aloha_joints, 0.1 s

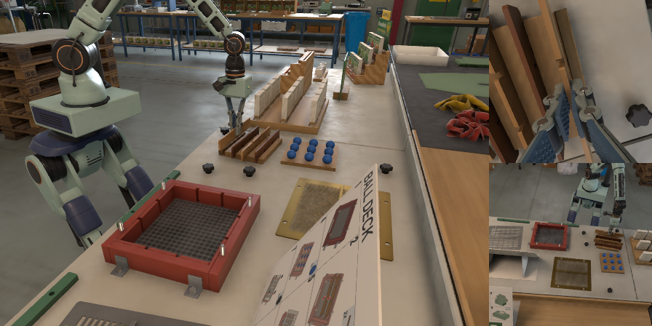R joints -38 35 -6 105 5 41 112, 439 265 64, 0 0 -100, -99 -11 0, 5. Torso joints 338. Base. Camera 1030 -649 500, -46 76 -46, 85 52 0
[-0.656, 0.613, -0.102, 1.826, 0.089, 0.708, 1.963, 0.04, 0.338, 0.000, 0.000, 0.000]

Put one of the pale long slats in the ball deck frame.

[-0.657, 0.541, -0.114, 1.812, 0.080, 0.796, 1.960, 0.00, 0.338, 0.000, 0.000, 0.000]
